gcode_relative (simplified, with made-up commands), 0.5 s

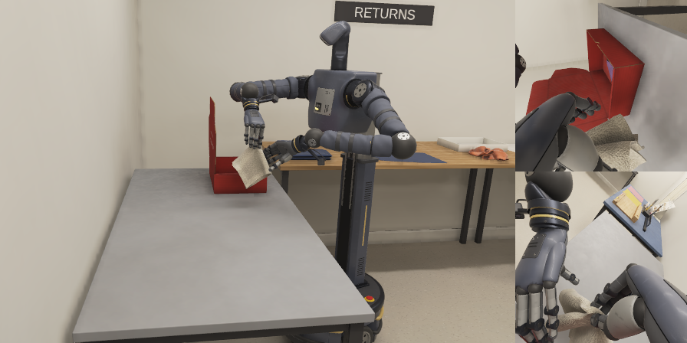R 516 118 240, 0 0 -100, 27 96 0, 3, tips 12 33 125, 21 51 126, 2 51 127, -13 47 122, -28 49 109. L 473 135 160, 76 -27 -59, 33 94 0, 96, tips 15 12 123, 21 -106 124, 4 -106 125, -12 -107 122, -27 -101 104. Base. Camera 1369 1626 586, -48 -84 -25, -87 49 3

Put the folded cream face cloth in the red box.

T1 G91 G1 X0.0 Y0.0 Z0.0 A0.0 B0.0 C0.0 S0.1
T2 G91 G1 X24.3 Y-7.8 Z-14.7
